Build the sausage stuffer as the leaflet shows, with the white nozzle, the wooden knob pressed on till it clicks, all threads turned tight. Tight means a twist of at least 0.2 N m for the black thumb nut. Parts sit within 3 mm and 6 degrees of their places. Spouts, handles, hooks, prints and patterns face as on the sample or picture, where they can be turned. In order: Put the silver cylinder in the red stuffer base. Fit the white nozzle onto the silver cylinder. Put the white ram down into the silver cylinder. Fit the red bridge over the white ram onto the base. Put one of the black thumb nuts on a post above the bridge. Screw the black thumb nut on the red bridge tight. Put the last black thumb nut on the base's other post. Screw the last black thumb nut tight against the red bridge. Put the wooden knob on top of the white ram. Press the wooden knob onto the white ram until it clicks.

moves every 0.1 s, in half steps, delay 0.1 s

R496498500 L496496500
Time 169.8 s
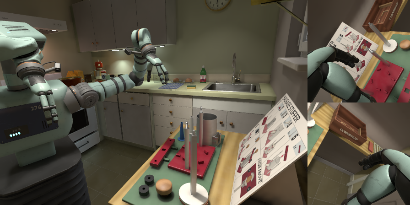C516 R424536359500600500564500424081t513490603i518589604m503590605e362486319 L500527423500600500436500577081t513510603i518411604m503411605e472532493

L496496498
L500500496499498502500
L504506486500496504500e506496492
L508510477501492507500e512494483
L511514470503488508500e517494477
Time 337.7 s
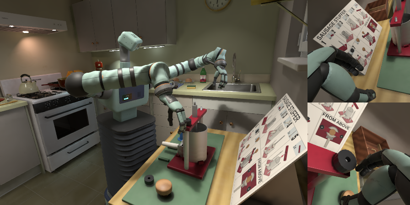C516 R512565380500600500538500408052t513507604i518571605m503572605e426524399 L585547477467594491474500596039t513487604i518435606m504435605e573522571

R437570480500536500500
R436570482501536503500
R438570481501536503500e482516496
R444562484500532500500
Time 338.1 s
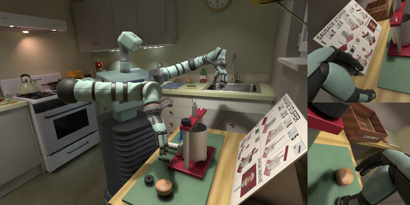C516 R498581375500600500511500401052t513507604i518571605m503572605e420528398 L585547477467594491474500596039t513487604i518435606m504435605e573522571

R453550488500528500500
R467534492500520500500
R479518493500510500500
R490506498500504500500
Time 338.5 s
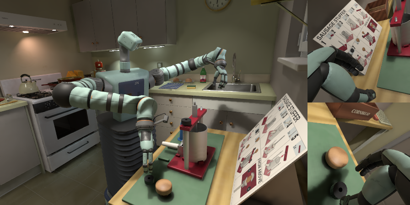C516 R490591372500600500493500400052t513507604i518571605m503572605e417531397 L585547477467594491474500596039t513487604i518435606m504435605e573522571

hold
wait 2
R497498501
hold
R497504501
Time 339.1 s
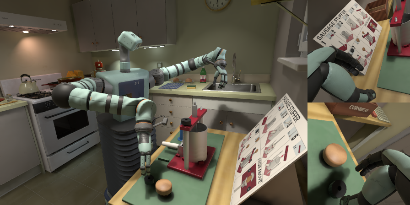C516 R489592372500600500492500400052t513507604i518571605m503572605e417531397 L585547477467594491474500596039t513487604i518435606m504435605e573522571

R499514502
R499528502
R497540501
R497544501
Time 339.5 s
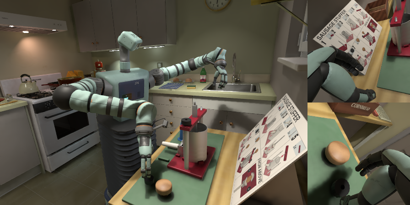C516 R489596372500600500492500400052t513507604i518571605m503572605e418533397 L585547477467594491474500596039t513487604i518435606m504435605e573522571

R497540501
R497528501
R497516501
R497506501
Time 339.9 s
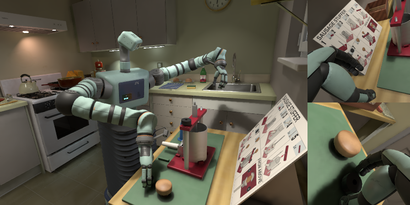C516 R489605372500600500492500400052t513507604i518571605m503572605e419538397 L585547477467594491474500596039t513487604i518435606m504435605e573522571

hold
hold
Rt500504500i500496500m500497500
Rt500507500i500494500m500495500
Rm500495500
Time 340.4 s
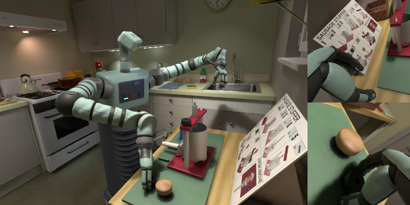C516 R489606372500600500492500400049t513508604i518569605m503570605e419538397 L585547477467594491474500596039t513487604i518435606m504435605e573522571

Rt500505500i500495500m500495500
Rt500504500i500495500m500495500
Rt500504500i500495500m500495500
Ri500496500m500495500
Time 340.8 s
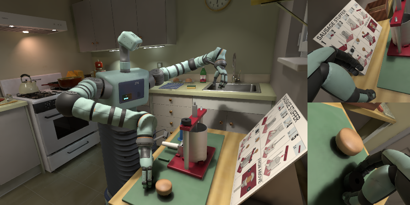C516 R489606372500600500492500400038t513514604i517564605m504565605e419538397 L585547477467594491474500596039t513487604i518435606m504435605e573522571

Rt500503500i500496500m500495500
Rt500503500i500496500m500495500
Rt500499500i500501500m500495500
Rm500495500
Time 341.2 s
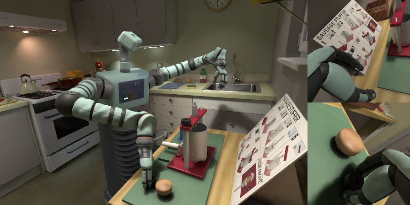C516 R489606372500600500492500400030t513517604i518560605m504558605e419538397 L585547477467594491474500596039t513487604i518435606m504435605e573522571

Rt500502500i500499500m500499500
Rt501510499i500494499m500499499
Rt501512498i500493499m500499499
Rt500508499i500496499
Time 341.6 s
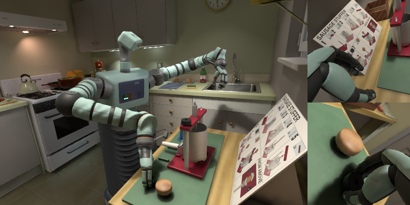C516 R489606372500600500492500400029t513517604i518559605m503558606e419538397 L585547477467594491474500596039t513487604i518435606m504435605e573522571

Rt500508499i500495499m500497499
Rt500510498i500493499m500496499
Rt501511498
Rt501512497i500491498m500495498
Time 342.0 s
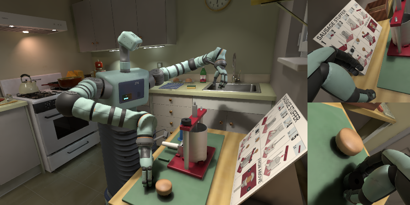C516 R489606372500600500492500400028t513518604i518559605m503557605e419538397 L585547477467594491474500596039t513487604i518435606m504435605e573522571

Rt501513497
hold
R497496501t501514497i499491498
R497486501m500495499
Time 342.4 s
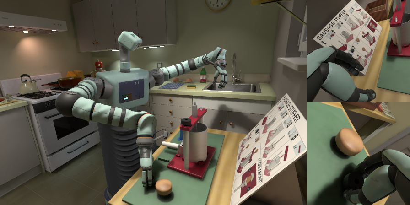C516 R489606372500600500492500400027t513518604i518558605m503557605e419538397 L585547477467594491474500596039t513487604i518435606m504435605e573522571

R499470502
R503450508500494500500
R507436514499488502500t501515497i500490498
R516434527500476500500
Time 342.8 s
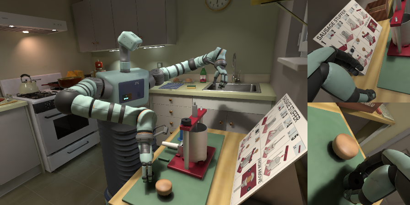C516 R490600373500600500494500400027t513518604i518559605m503557605e418535397 L585547476467594491474500596039t513487604i518435606m504435605e573522571

R526440540500464500500
R530448546500458500500t501516496m501494498
R531452547500456500500t501517496i499489497
R531454547500456500500
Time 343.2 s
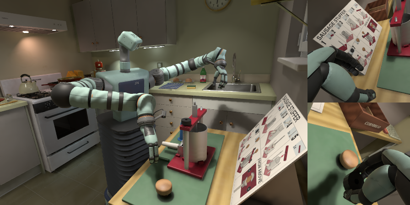C516 R496586382500600499523500403027t512518604i518558605m503557605e416529397 L585547477467594491474500596039t513487604i518435606m504435605e573522571

R531456549502456501500t502517496
R531454549503456499500
R531454547501456498500
R531454549500456500500
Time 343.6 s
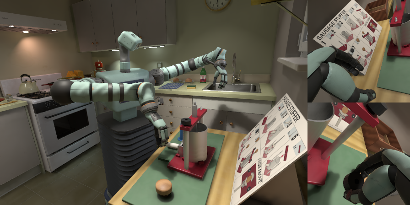C516 R503576392500600500554500416027t513518604i518558605m504557605e417526398 L585547477467594491474500596039t513487604i518435606m504435605e573522571

R531456549502456501500
R534456546503454499500
R535456544501454498500
R535458544500456500500
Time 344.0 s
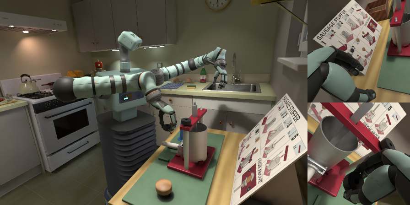C516 R511567403499600500579500439027t513518604i518558605m504557605e420525398 L585547477467594491474500596039t513487604i518435606m504435605e573522571

R537460541500456500500
R538460537501456498500
R542462534501456498500
R545466531500456500500
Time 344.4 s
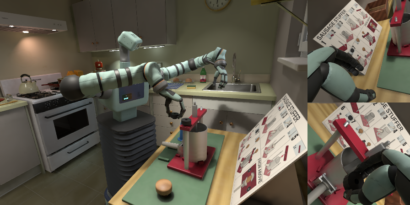C516 R520559412500600500595500469027t513518604i518558605m504557605e428525399 L585547477467594491474500596039t513487604i518435606m504435605e573522571

R546468529500456500500
R548468524501456498500
R552470521501456498500
R556474516500456500500
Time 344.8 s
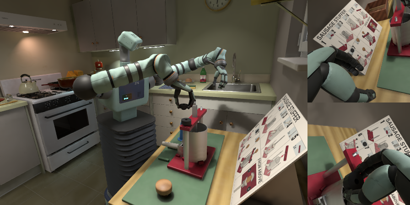C516 R532552418499600500600501503027t513518604i518558605m504557605e440526403 L585547477467594491474500596039t513487604i518435606m504435605e573522571

R558476513500456500500
R553484509499460497500
R548492506499466497500
R531502505499476497500
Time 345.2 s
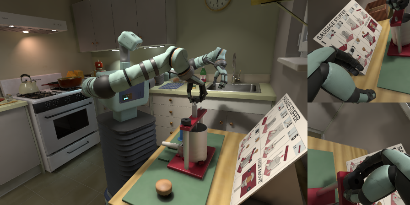C516 R545548420499600500594501534027t513518604i518558605m504557605e456527411 L586547477467594491474500596039t513487604i518435606m504435605e573522571

R514510502499486497500
R503508499
hold
R495498502
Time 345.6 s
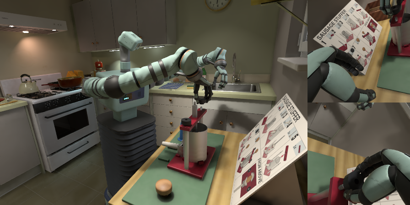C516 R549550420500600500590500543027t513518604i518558605m504557605e459528413 L585547477467594491474500596039t513487604i518435606m504435605e573522571

hold
hold
R496500500502500501500
R496506500
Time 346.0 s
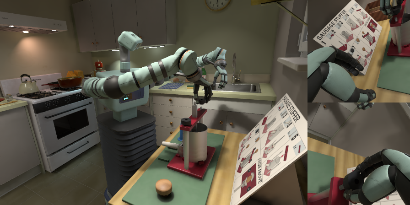C516 R548550421500600500590500543027t513518604i518558605m504557605e459529413 L585547477467594491474500596039t513487604i518435606m504435605e573522572

R496508500503500499500
R495506502505500498500
R495504502
R496500500
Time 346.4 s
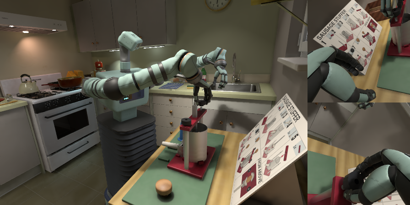C516 R548553421500600503590499543027t513518604i518558605m504557605e458531412 L585547477467594491474500596039t513487604i518435606m504435605e573522571

R496500500
R497504501
R497508501
R496510500
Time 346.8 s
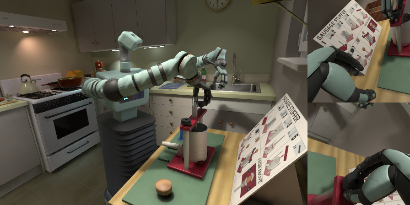C516 R548554421500600503590498543027t513518604i518558605m504557605e458532412 L585547477467594491474500596039t513487604i518435606m504435605e573522571

R496508500
R496506500
hold
hold
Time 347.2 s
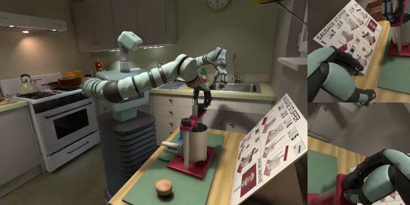C516 R548556421500600503590498543027t513518604i518559605m504557605e458533411 L585547477467594491474500596039t513487604i518435606m504435605e573522571

R496498500
hold
Rt502518496i499488497
Rt502519495i499487496
Re508516506
R496498500500506500500t502514497i500491498m500495499e511524505
R497498501498526499500t500504500i500497500m500499500
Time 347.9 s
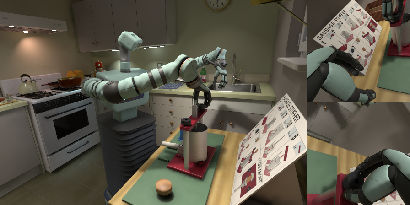C516 R548556421500600503590498543027t513518604i517558605m504557605e458534412 L585547477467594491474500596039t513487604i518435606m504435605e573522571

R497498501497550501500t500499500i500501500m500501500
R496498500497576501500
R496500500497594501500
R497498501500600500500
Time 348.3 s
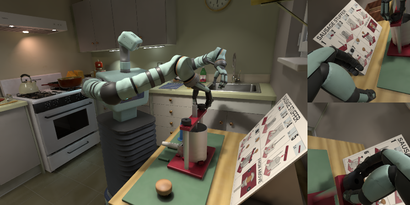C516 R548556421500600501600500507030t512517605i518560606m504558606e455533409 L585547477467594491474500596039t513487604i518435606m504435605e573522571

R499496502500602500500
R497496501500602500500
R497496501499602502500t501502500
R497496501499602502500
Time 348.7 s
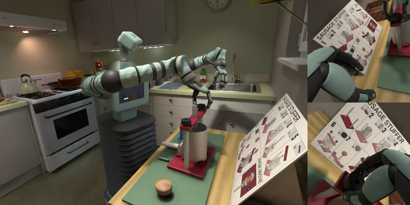C516 R548557420500600501570500429031t512516605i517560605m504558606e461518417 L585547477467594491474500596039t513487604i518435606m504435605e573522571

R497496501497602501500t501503500
R497498501497602501500
R496496500500598500500t502504499
R496494500500582500500
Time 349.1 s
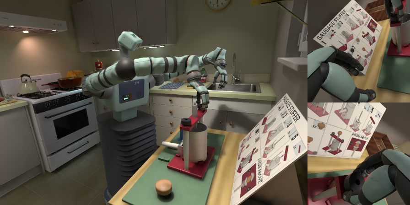C516 R548557420500600500501500400031t512516605i517560605m504558606e475513435 L585547477467594491474500596039t513487604i518435606m504435605e573522571

R496496500500558500500t502500499i500504500m500504500
R495496502500524500500t502498500i500506500m500508500
R496496500500488500500t502497500i500505500m500508499
R496496500500444500500m500504499
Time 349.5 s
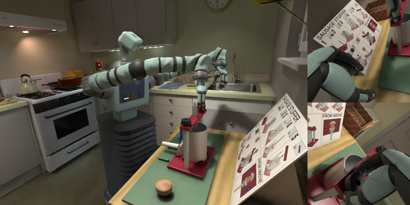C516 R549557420500600500469500405036t513515604i517564605m504563606e479514442 L586547477467594491474500596039t513487604i518435606m504435605e573522571

R495498502500412500500t499499500m500501500
R495496502501398498500m500499500
R497496503503396499500
R497496503502396501500e440538425
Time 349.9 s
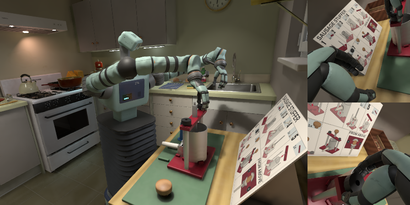C516 R548556420500600500533500406039t513513604i517565605m504565605e465514422 L585547477467594491474500596039t513487604i518435606m504435605e573522571

R497498503502394501500
R497498503501394498500
R497498501501396498500
R498498499503396499500
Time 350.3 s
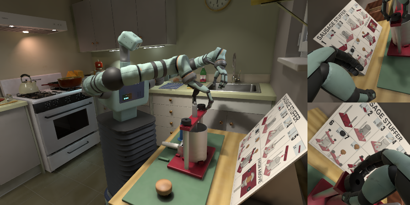C516 R548556421499600499591501458039t513513604i517565605m504565605e455525411 L585547477467594491474500596039t513487604i518435606m504435605e573522571

R496498500503396499500
R496498500503396499500
R497498501502398501500t500503500i500497500m500497500
R497496501501402498500t500505500i500495500m500495500
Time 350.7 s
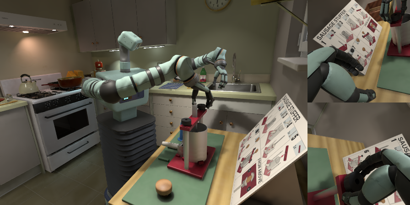C516 R548556421499600500594501534039t513513604i517565605m504565605e459534412 L585547477467594491474500596039t513487604i518435606m504435605e573522572

R495496502501414498500
R494498504t500501500i500499500m500499500
R497498503498504499500t500504500i500497500m500499500
R496496500498552499500t501512498i500493498m500497499
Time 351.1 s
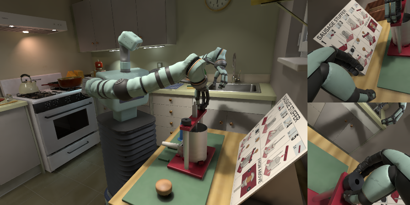C516 R548556421499600500569500573033t513516604i517561605m504561605e466533418 L586547477467594491474500596039t513487604i518435606m504435605e573522571

R495496498498588499500t501520495i500488497m500495498
R496498500500600500500
R498498504500600500500t502518495i500487497m500495499
R499498502500600500500t502516496
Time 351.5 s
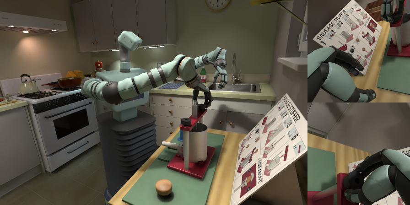C516 R548556421499600500596501526027t512520604i518560605m504559604e456533410 L585547476467594491474500596039t513487604i518435606m504435605e573522572

R499498502501600498500t503516496i499488497
R500498500500600500500t504514497i499491498m500497500
R500498500500602500500t504512498i499493499m500498500
R498498499498602499500t504509498i500495499m500499500
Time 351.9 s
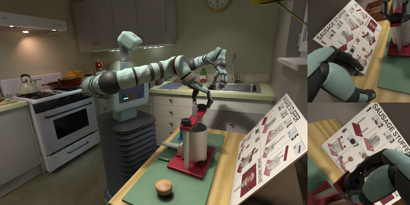C516 R548557421499600500588501453027t511519604i518559605m503558604e456522412 L585547477467594491474500596039t513487604i518435606m504435605e573522571

R498498499497602501500t503507499i500496499m500500499
R498498499499602502500t503506499i500497499m500501500
R498498499500600500500t502505499
R498496499497598501500t503509498i499496499
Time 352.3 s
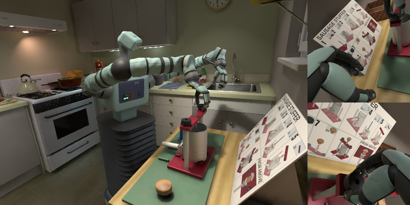C516 R548557421500600501521501402029t512517604i518559605m503559604e471511430 L585547477467594491474500596039t513487604i518435606m504435605e573522571

R498496499497584501500t503513498i499494499m500498500
R497496501500548500500t504517496i499492498m500496499
R496496500500516500500t504519496i500490498
Rt505516497
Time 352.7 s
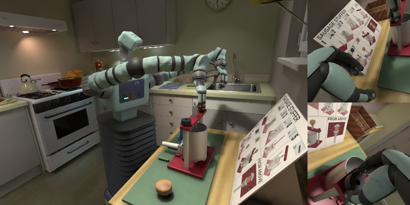C516 R548557421500600500472500404028t511518604i517559605m503559605e479514443 L586547477467594491474500596039t513487604i518435606m504435605e573522571

Rt504514497i500491498
Rt503510498i500495499m500498499
R496498500502492501500t501503500i500499500m500499500
R496498500502478501500t499500500i500501500m500501500
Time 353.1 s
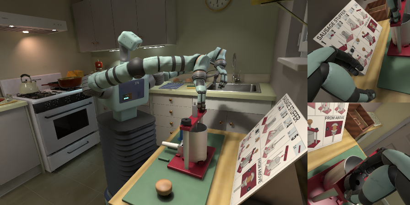C516 R548557420500600500472500404028t512518604i517558605m503558605e479513442 L585547477467594491474500596039t513487604i518435606m504435605e573522571

R496498498502444501500t500499500i500501500m500502500
R496498500502414501500t500499500i500502500m500503500
R496496500502400501500t500498500i500503500m500503500
R496496500502398501500t499497499i500504500m500504500
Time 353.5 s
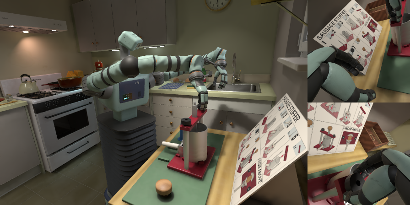C516 R549557420500600500520500402033t512515605i517560605m503560605e468512426 L586547477467594491474500596039t513487604i518435606m504435605e573522571

R495496502500398500500
R497496503500398500500
R497496503502398501500t501500500i500501500m500501500
R497496503502398501500i500501500m500501500
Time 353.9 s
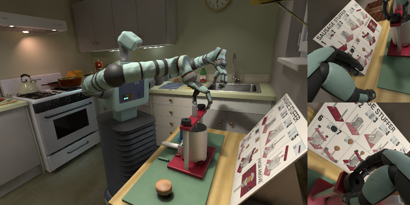C516 R548557421499600499582500443039t511512604i517564605m503564605e456522412 L585547477467594491474500596039t513487604i518435606m504435605e573522571

R497498501503396499500
R496498498503398499500
R496498498503400499500
R496496500503400499500t500503500i501497500m500497500
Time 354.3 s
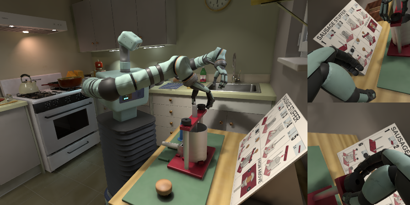C516 R548556421499600500599501517039t512513604i517564605m503564605e456533410 L585547477467594491474500596039t513487604i518435606m504435605e573522572

R495498502500402500500t500505500i501495500m500496500
R497498503500418500500m500496500
R497496503501458498500t500504500i500497500m500497500
R495498502498504499500m501500500
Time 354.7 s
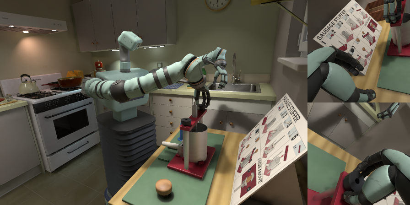C516 R548557421499600501568500573032t512516604i518560605m503561605e467533419 L586547477467594491474500596039t513487604i518435606m504435605e573522572

R494498499497552501500t501510499i499494499m500498500
R496496498498588499500t502517496i499490497m500496499
R496496500498600499500t502518496i499489497
R497498501501600498500t502518496i500487497m500494499
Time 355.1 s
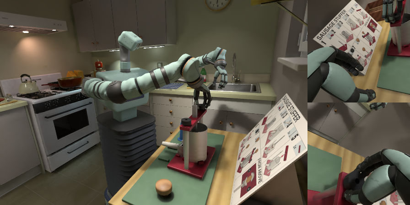C516 R548557421499600499590501544028t512518604i518559605m503559605e459534412 L585547477467594491474500596039t513487604i518435606m504435605e573522571

R499496502501600498500t502515497m500495499
R499496502500600500500t502514497i500490498m500496499
R500498500500600500500t502511497i499492498m501498499
R498498499500602500500t502508499i499495499m501499500
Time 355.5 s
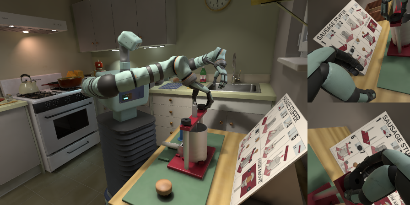C516 R548557421499600500592501461027t511518604i518558605m503558605e456522412 L585547477467594491474500596039t513487604i518435606m504435605e573522571

R498496499500602500500t502507499i499496499m500501500e547442556
R498496499498602499500t502505499i500497499
R498498499497602501500t502505499
R496496498499600502500i500498500
